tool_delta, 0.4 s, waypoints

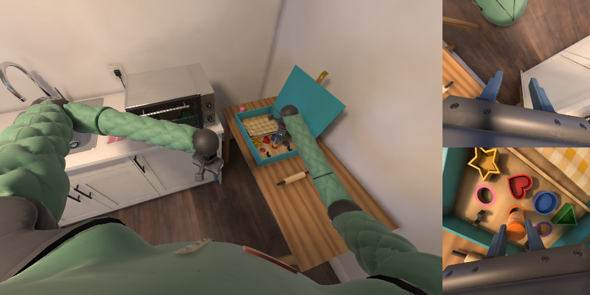R 345 770 635, 0 100 -1, 45 1 89, 33. L -49 609 317, 0 100 0, -89 0 47, 50. Base. Camera 872, 0 80 60, 100 0 0

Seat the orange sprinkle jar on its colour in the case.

R500500512499500500490 L499500500500500500500 B500500500
